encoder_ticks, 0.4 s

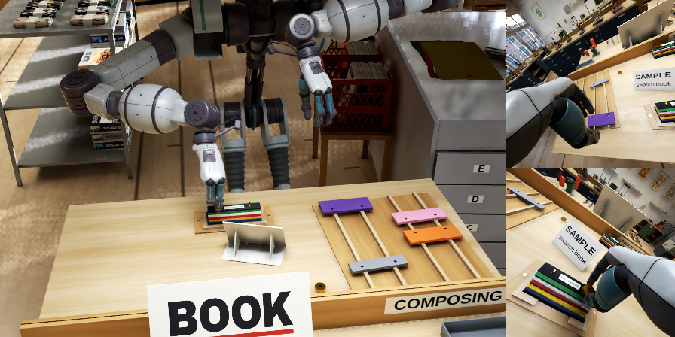R joints 86 59 -71 119 -136 75 -117, 697 -239 77, 0 0 -100, 100 -5 0, 8, tips 19 38 154, 26 78 155, 9 55 87. L joints 139 38 -105 128 72 -90 109, 601 62 269, 0 0 -100, -94 -34 0, 38, tips 21 -29 153, 30 -87 155, 6 -87 155. Torso joints 486. Base. Camera 2137 -360 1022, -85 13 -50, 16 99 -2
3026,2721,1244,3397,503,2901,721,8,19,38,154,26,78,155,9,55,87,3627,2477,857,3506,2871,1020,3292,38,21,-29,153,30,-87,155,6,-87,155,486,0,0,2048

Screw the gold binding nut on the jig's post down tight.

3027,2720,1244,3397,503,2902,722,15,21,34,153,25,83,154,9,55,87,3627,2477,857,3506,2871,1020,3292,39,21,-29,153,30,-88,155,6,-87,155,486,0,0,2048
